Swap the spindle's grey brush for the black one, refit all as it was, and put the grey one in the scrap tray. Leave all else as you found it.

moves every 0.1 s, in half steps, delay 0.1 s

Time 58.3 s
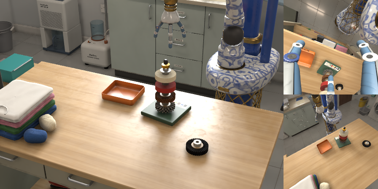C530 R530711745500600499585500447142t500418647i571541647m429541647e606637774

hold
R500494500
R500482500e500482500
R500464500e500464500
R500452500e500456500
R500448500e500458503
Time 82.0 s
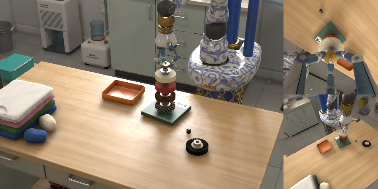C530 R522706669500600500402500520028t500477645i519511645m481510644e582626720

R501498501499390499500
R501498501500388497500i478484486m524489486
R501496501501388499500
R501498501500390500500e496498507
R501498501500390500500
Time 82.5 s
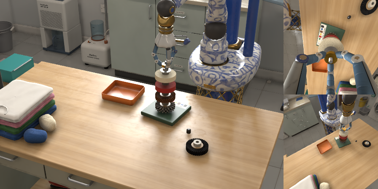C530 R521706669500600500434500425028t500478645i519511645m481510644e578624724

R501498501501388499500
R501498501501388499500
R503498503501390499500
R503498503501390499500
R503498503500388500500t500518491i478483485m525489485
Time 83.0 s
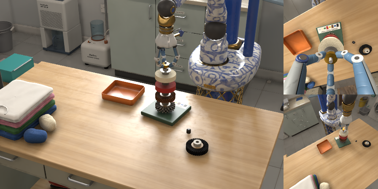C530 R521706669500600500530500405028t500478645i519511645m481510645e576624726

R501498504499390499500
R501498504501390499500
R500498503501388499500
R501498504500388500500
R501498504500390500500
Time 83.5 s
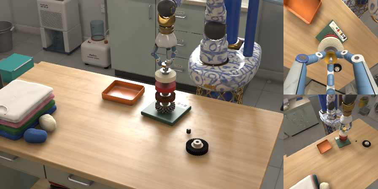C530 R522706668500600500598500479028t500478645i519511645m481510644e574623728

R500498503500394500500t500514494i483487490m520492490
R500498503500410500500t500505498i494496497m507497497
R500498503500432500500t500499500i500501500m499500500
R499498501500462500500i501501500m499501500
R499498501t500499500i502501500m499502500
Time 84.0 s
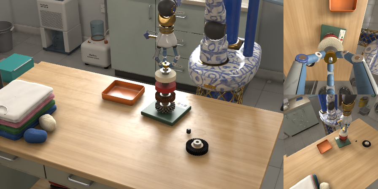C530 R522706669500600500579501562031t500476646i519512645m480510645e573623730

hold
hold
R500500500500526500500e507502493
R500500500500554500500t500500499
R500500500500580500500
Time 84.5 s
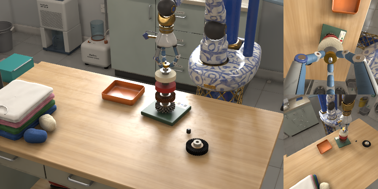C530 R522706669500600500580501560035t500474646i521513645m478512645e573623729

R499500501500602500500
R500500500500610500500
R500500500500610500500
R500498500500610500500m501498499
R500498500501610501500
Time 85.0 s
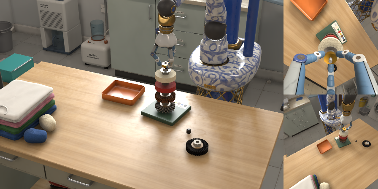C530 R522706669500600500597500474035t500474645i521513645m478513645e574623728

R500500500501612501500
R499500501500612500500
R500500503500610500500m501499500
R501500501500610500500e513502488
R500500500500612500500
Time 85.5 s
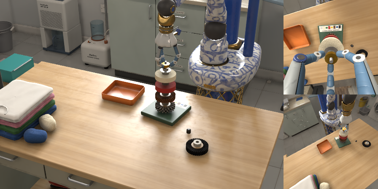C530 R522706669500600500527500404035t500474645i522513645m478512645e576624726

R500500500500612500500
R499500501500612500500
R500500500501610501500
R500500500501610501500
R500500500499610501500
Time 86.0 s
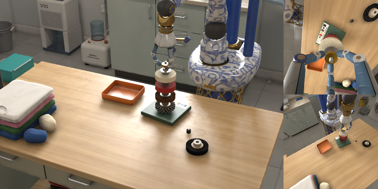C530 R522706669500600501430501429035t500474645i522513645m478512645e579624723

R500498500499610501500
R500498500500610500500e517506483
R500500500500612500500
R501500501501610501500
R500500503501610501500t500499501i501500500m499501500
